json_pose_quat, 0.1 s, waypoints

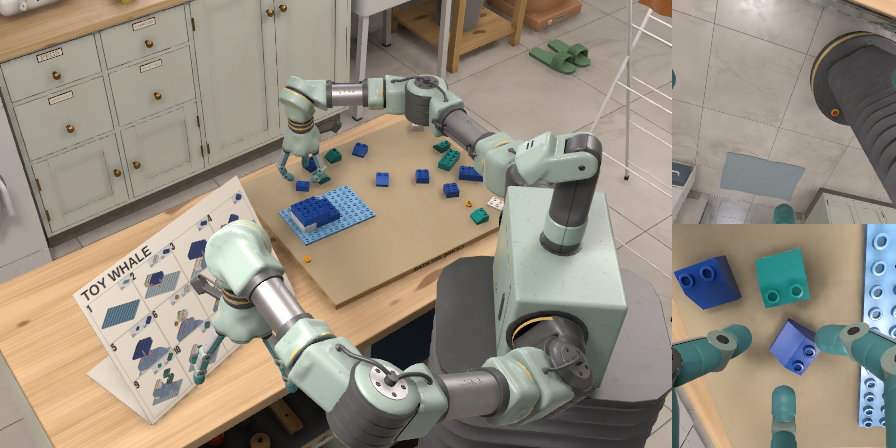R 528 -548 943, 0 -9 -100, 0 100 -9, 49, tips 0 -33 147, 28 16 147, -28 16 146. L 508 219 1199, 0 0 -100, 0 -100 0, 142, tips 0 82 147, 71 -41 147, -71 -41 147. Base. Camera 300 1015 2253, 7 -73 -68, -99 -10 1
{"right": {"position": [0.528, -0.548, 0.943], "rotation": [0.002, 0.000, -0.999, 0.045], "gripper": 0.049, "thumb": [0.000, -0.033, 0.147], "index": [0.028, 0.016, 0.147], "middle": [-0.028, 0.016, 0.146]}, "left": {"position": [0.508, 0.219, 1.199], "rotation": [0.000, -1.000, 0.000, 0.001], "gripper": 0.142, "thumb": [0.000, 0.082, 0.147], "index": [0.071, -0.041, 0.147], "middle": [-0.071, -0.041, 0.147]}, "base": [0.000, 0.000, 0.000]}

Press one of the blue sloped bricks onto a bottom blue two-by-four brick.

{"right": {"position": [0.528, -0.548, 0.941], "rotation": [0.001, 0.003, -0.999, 0.044], "middle": [-0.028, 0.016, 0.147]}, "left": {"position": [0.507, 0.219, 1.198], "rotation": [0.000, -1.000, 0.000, 0.000]}}
